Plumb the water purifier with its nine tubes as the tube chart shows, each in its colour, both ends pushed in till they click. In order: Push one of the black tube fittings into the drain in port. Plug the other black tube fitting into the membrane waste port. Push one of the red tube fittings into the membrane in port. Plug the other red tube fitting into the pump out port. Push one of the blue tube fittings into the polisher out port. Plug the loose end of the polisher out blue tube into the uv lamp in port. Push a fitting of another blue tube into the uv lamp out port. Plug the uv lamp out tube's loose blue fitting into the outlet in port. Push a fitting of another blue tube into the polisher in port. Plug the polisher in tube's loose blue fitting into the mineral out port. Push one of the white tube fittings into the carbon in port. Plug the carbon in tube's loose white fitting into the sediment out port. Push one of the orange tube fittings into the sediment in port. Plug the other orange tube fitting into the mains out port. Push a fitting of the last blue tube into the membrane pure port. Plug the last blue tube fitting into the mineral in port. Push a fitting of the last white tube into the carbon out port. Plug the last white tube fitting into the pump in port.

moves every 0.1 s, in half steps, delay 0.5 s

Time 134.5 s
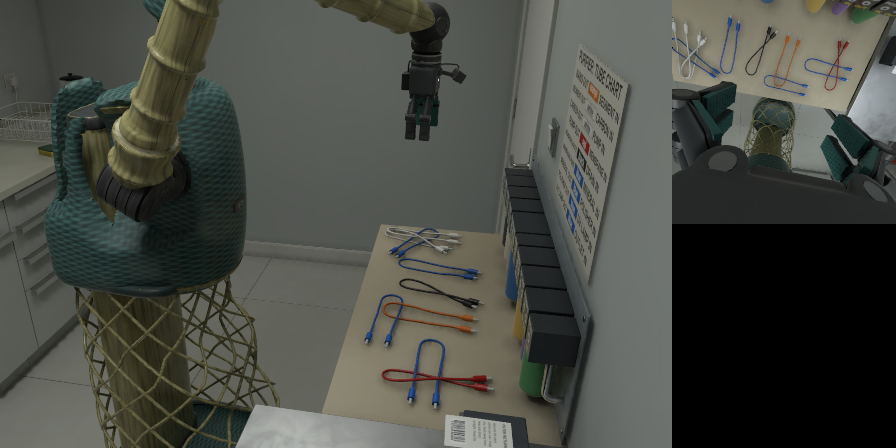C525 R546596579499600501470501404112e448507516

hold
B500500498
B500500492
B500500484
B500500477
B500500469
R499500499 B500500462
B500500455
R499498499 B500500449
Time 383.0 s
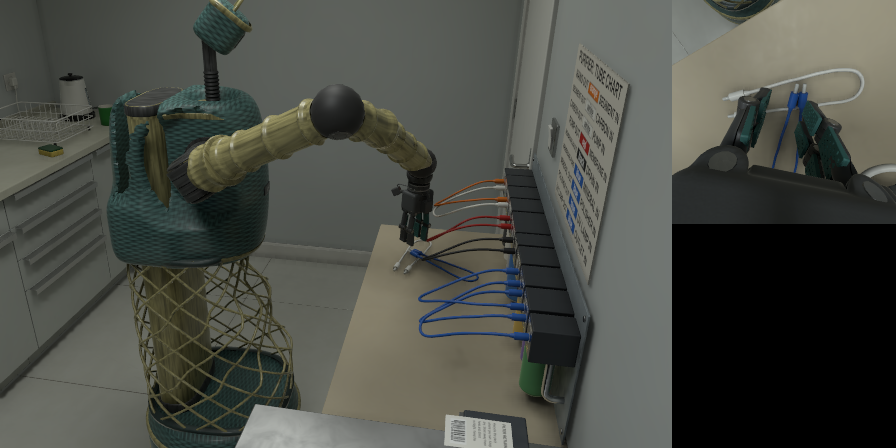C525 R558699658497600504579500561044e498582569

hold
R512496483496504496469
R519494468493508493500
R516506473496508496500e497502497
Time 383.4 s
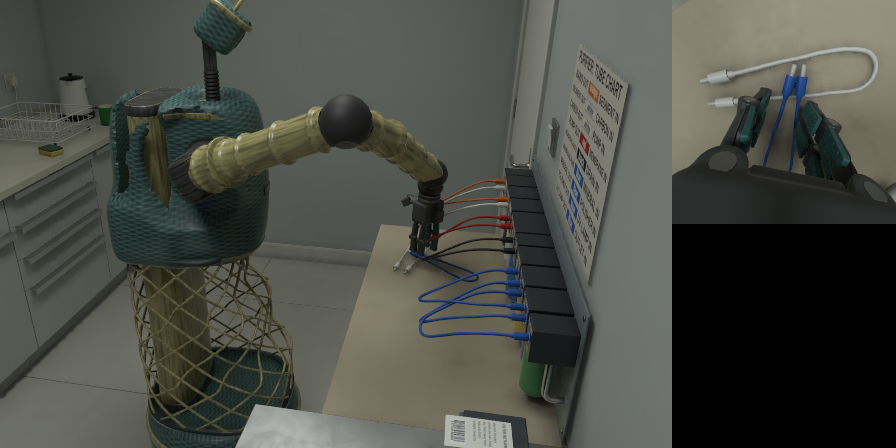C525 R564705656496600504578500563044e503588570

R509524486e507516499
R503530494e510516502
R500524500499500499500e508510503
R499520501
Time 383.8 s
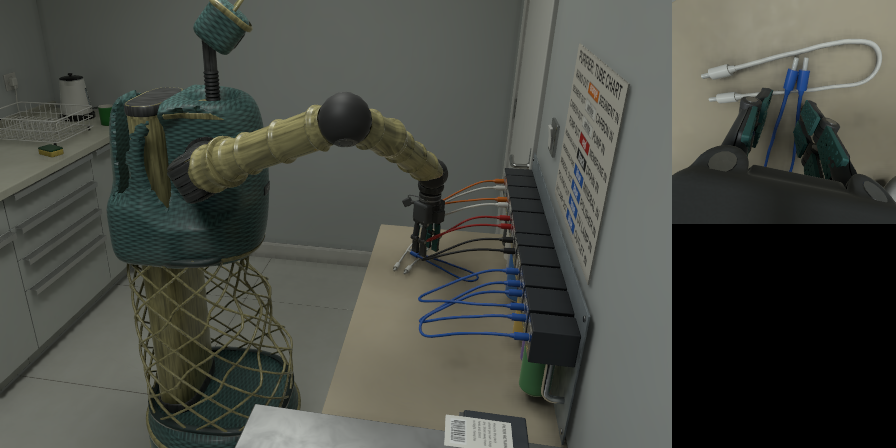C525 R566704653499600501579500561020e502586570

R500518500
R500512500
hold
hold
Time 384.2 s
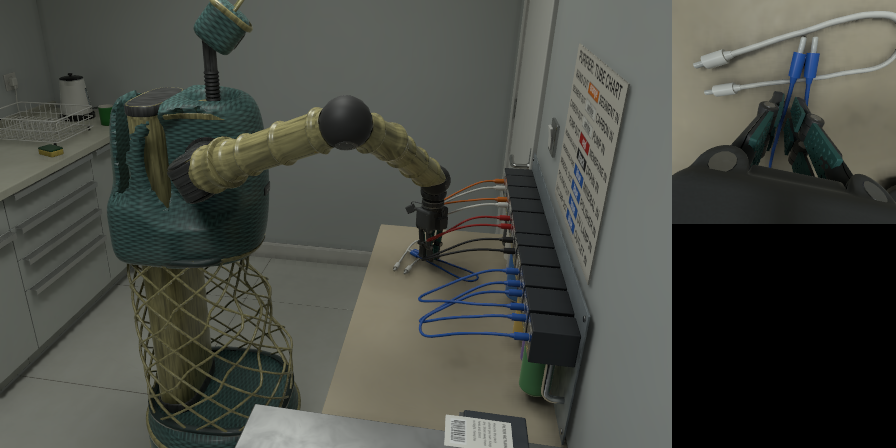C525 R567709651500600501581500559013e503588570

R499498501500500500487
hold
hold
hold
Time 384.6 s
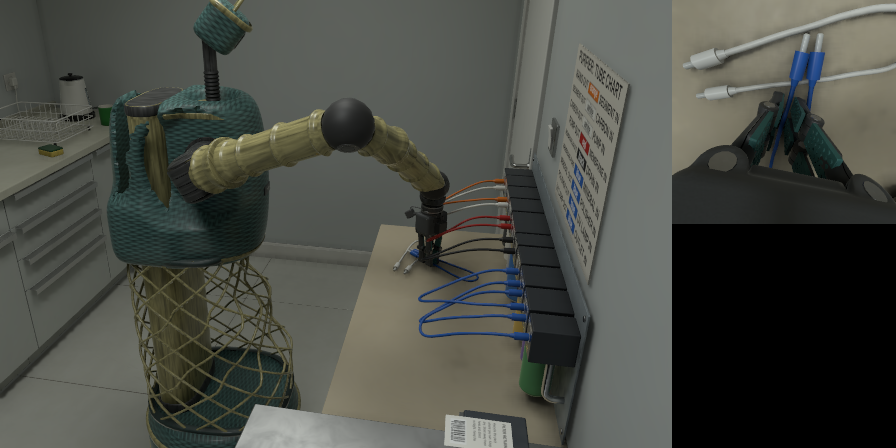C525 R567712651500600500581500559013e504590570

R500498500500498500500
R499490493500486500500
R495482486500474500500
R490494481500472500500
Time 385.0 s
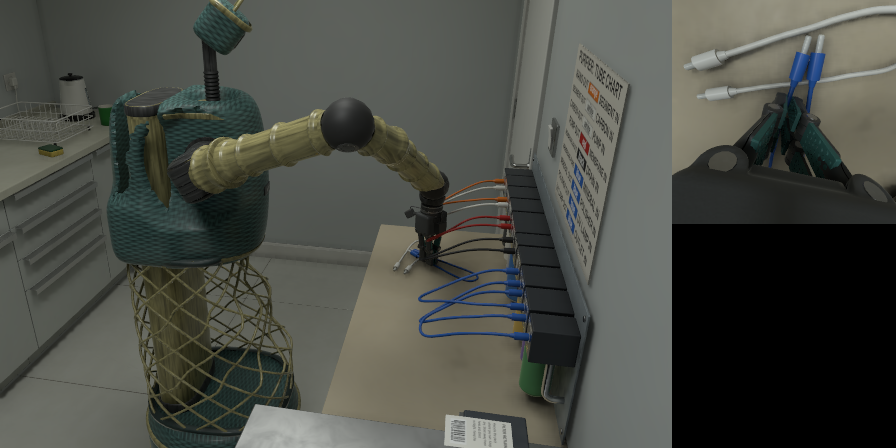C525 R567712651500600500581500559005e504590570

R490510481499474501510
R496512490499484501500e499516487
Re500510492
hold
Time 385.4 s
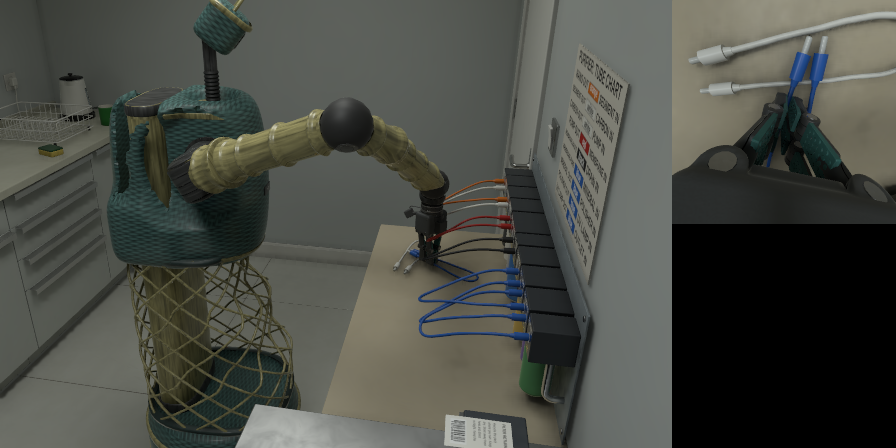C525 R567711650500600500576500565005e503590569

R500494500500500500500
R499480501501498501500
R496462504501498501529
R484450513501496501500
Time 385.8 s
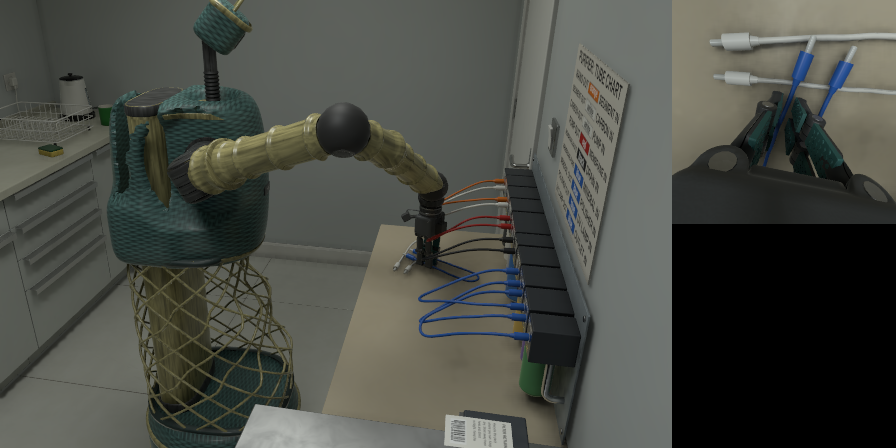C525 R565712647500600500565500576015e502591566

R471448522503494503500
R469462525
R474480522501498501500e494492500
R486494514
